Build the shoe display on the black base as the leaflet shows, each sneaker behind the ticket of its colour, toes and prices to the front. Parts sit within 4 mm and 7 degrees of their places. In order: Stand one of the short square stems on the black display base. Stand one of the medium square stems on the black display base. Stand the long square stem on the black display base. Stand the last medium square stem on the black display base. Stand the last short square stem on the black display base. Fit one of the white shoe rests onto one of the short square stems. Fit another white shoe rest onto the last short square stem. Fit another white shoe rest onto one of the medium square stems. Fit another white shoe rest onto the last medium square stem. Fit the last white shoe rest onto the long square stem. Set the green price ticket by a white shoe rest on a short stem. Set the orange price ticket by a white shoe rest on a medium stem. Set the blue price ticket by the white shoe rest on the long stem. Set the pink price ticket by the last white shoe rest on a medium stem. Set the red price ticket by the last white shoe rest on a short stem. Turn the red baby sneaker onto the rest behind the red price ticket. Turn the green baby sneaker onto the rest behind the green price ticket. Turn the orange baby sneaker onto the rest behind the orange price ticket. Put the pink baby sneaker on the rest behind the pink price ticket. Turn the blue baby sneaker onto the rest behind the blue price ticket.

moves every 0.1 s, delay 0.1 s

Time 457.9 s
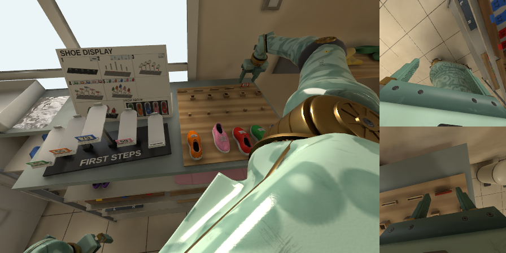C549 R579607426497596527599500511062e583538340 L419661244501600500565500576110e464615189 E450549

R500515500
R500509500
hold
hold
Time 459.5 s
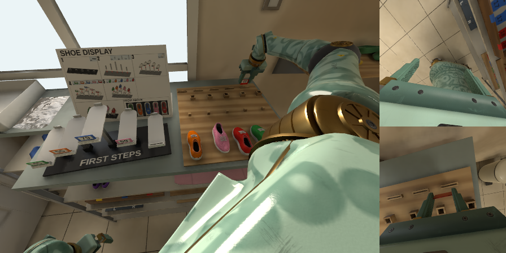C549 R573604420496596528599501511043e588539336 L419661244501600500565500576110e464615189 E450549

R462493462500499502500
R462495461499499502500
R462495461e509506489
R461495461499499501500
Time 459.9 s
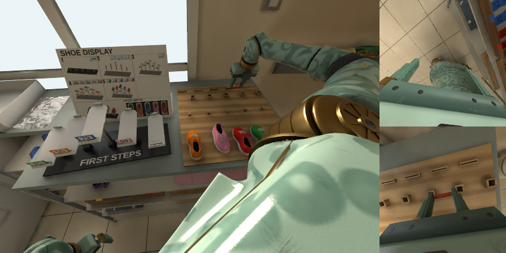C549 R557601404494596528599502512043e597541328 L419661244501600500565500576110e464615189 E450549

R461495461499498502500
R462495461
R461495461499499501500
R460495461499499501500e494500505
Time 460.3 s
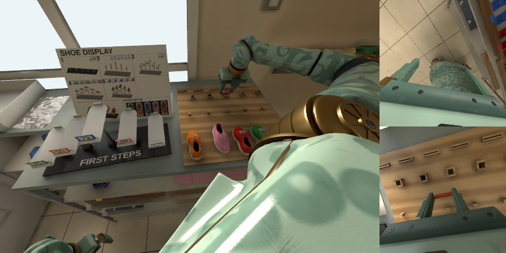C549 R540598388492596529599504514043e600542325 L419661244501600500565500576110e464615189 E450549

R460495461499499502500
R460495462499499502500
R460496462
R460496463499498501500
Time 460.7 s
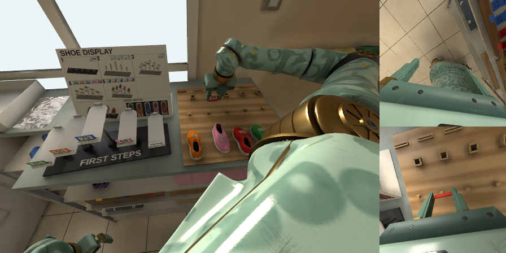C549 R523595372490595529599505515043e597541329 L419661244500600500565500576110e464615189 E450549

R460495463
R460494462499499501500
R460495463499499501500
R460495463499499501500
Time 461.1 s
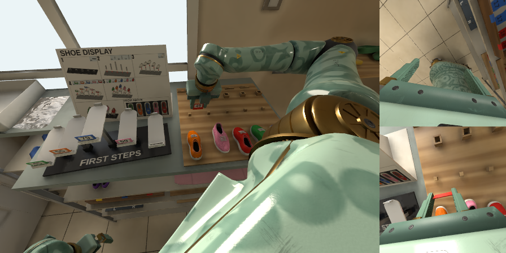C549 R506593357489595529598507516043e586537338 L419661244500600500565500576110e464615189 E450549

R460495463499499502500e455484523
R460494463
R461493463500498501500
R462494461
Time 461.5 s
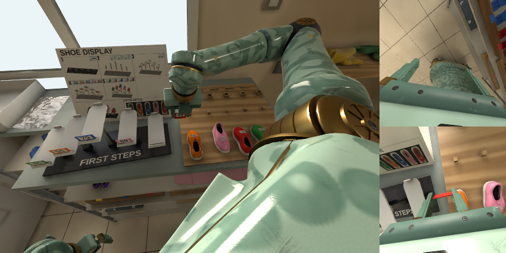C549 R491591343487595529598508517043e567531348 L419661244500600500565500576110e464615189 E450549

R466495458499499501500
R471495456499499502500
R478498458
R485502464500499501500e459495498
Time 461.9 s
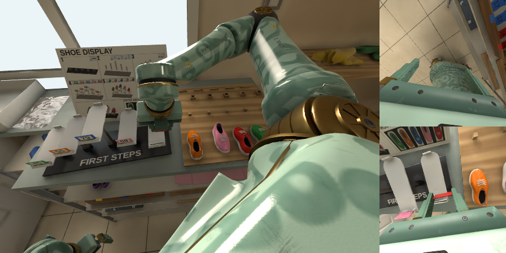C549 R476588326485595528598510519043e543526352 L420661244501600500565500576110e464615189 E450549

R492506476
R497509489
R500507497
hold
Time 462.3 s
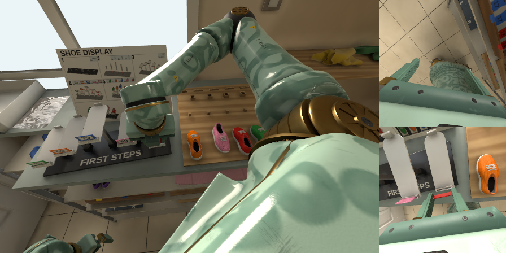C549 R472592315484595528597511520043e529526351 L419661244501600500565500576110e464615189 E450549

hold
hold
hold
R500503504499500503500
R500506507498500505500
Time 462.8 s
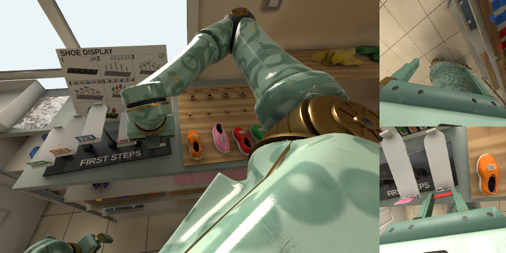C549 R472592315484595528597511520043e529527351 L419661244501600500565500576110e464615189 E450549

R501506505
R501505501
R500504499
R500504500
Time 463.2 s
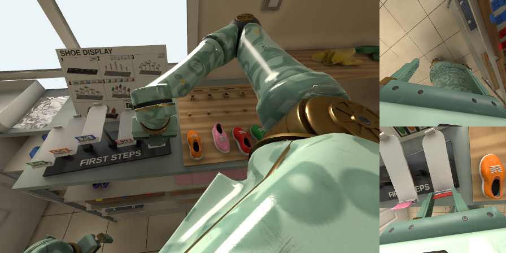C549 R472594317480594527597515520043e534529352 L419661244501600500565500576110e464615189 E450549

R502503501
R503502501500501499500
R501502500501501494500
R499503500502500490500
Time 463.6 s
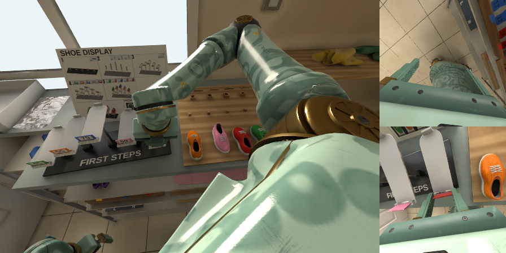C549 R472596317481595527597514519043e534530352 L419661244501600500565500576110e464615189 E450549

R497503500502500491500
R498502501502500494500
hold
R500500500
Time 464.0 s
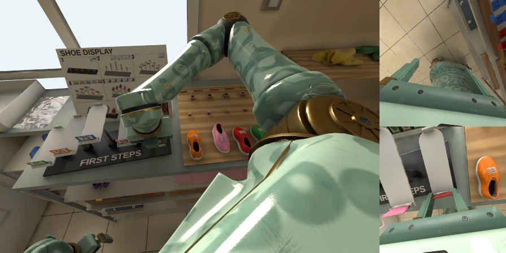C549 R472597318493595530598502519043e526528351 L419661244501600500565500576110e464615189 E450549

hold
R500500500
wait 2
R500500500500500500514
R500500500500500500513
hold
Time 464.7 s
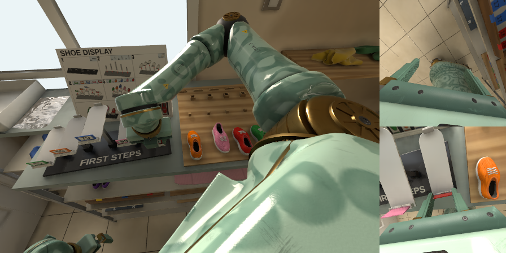C549 R471597318493595530598502519043e526528351 L419661244501600500565500576110e464615189 E450549

hold
R501498499
R501493499
R500488500
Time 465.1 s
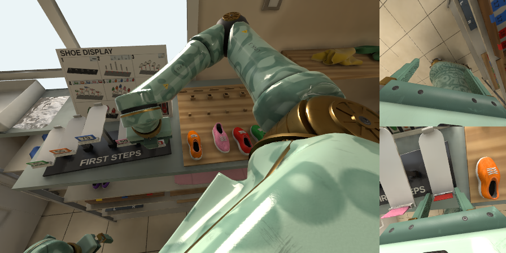C549 R471597318493595529598502519056e526528351 L419661244501600500565500576110e464615189 E450549

R500487500
R500489500
R501493499
hold
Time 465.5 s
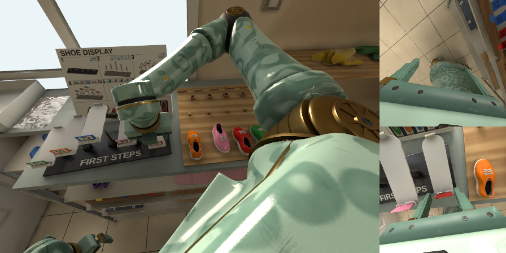C549 R471593318492595530598502519056e527526351 L419661244501600500565500576110e464615189 E450549

hold
hold
R500498500 L500497500
R500492500e502497499 L500491500e500493500
R500483500e504492498 L500484500e500484499
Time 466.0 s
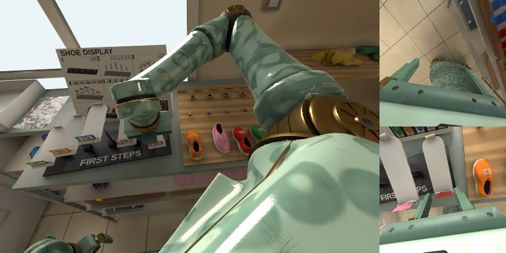C549 R472591318493595530598502519056e527525351 L419661244501600500565500576110e464615189 E450549

R501477499e506487496 L500477500e500478500
R501473499e506484496 L500473500e502477502
R501473500e506482496 L500473500e503478502
R500477500e505483496 L500477500500500500500e502479500
